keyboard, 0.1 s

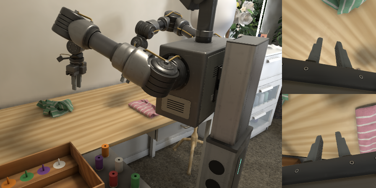R -71 431 1216, -34 93 -13, 75 35 56, 30. L -311 439 1122, -8 100 3, 34 -1 94, 30. Base. Camera 1392, 1 39 92, 100 -4 0

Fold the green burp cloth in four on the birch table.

B 18 0 2.4
